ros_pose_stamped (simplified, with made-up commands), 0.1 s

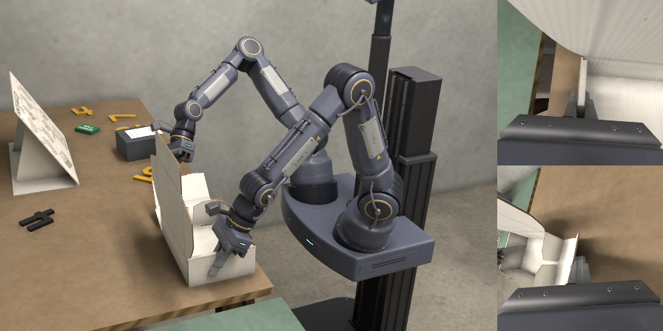R 527 -154 80, 43 54 -72, 26 -84 -48, 0. L 535 227 38, 50 -1 -87, -2 -100 0, 9. Base. Camera 905 1285 844, -36 -83 -43, -92 39 2
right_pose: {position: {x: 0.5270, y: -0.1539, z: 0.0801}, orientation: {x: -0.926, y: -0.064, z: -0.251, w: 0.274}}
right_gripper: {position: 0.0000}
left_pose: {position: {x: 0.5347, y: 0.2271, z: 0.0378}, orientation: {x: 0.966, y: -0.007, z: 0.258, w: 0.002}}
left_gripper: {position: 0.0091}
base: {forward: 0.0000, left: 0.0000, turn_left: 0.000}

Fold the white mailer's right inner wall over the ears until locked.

right_pose: {position: {x: 0.5273, y: -0.1347, z: 0.1020}, orientation: {x: -0.926, y: -0.064, z: -0.251, w: 0.275}}
left_pose: {position: {x: 0.5348, y: 0.2264, z: 0.0380}, orientation: {x: 0.966, y: -0.007, z: 0.258, w: 0.003}}
left_gripper: {position: 0.0000}
base: {forward: -0.0001, left: 0.0000, turn_left: 0.000}
